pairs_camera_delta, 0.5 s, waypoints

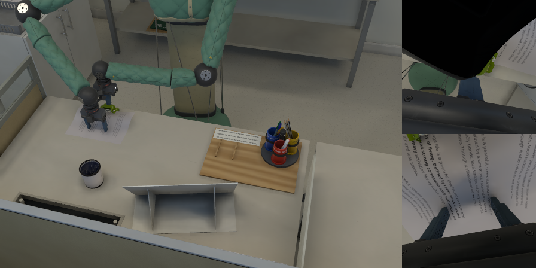R -513 -31 2129, 3 69 72, 96 17 -20, 80. L -473 -162 2210, 3 70 72, -96 -17 20, 0. Base. Camera 1519, -3 -69 -72

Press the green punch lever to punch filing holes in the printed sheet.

R: position x=-1 y=+3 z=+2 rotation rx=+0.3 ry=-0.2 rz=+0.2 grip=+1 | L: position x=-2 y=-3 z=-11 rotation rx=+0.5 ry=+0.1 rz=-0.2 grip=+1 | base forward=+0 left=+0 turn_left=+0.0
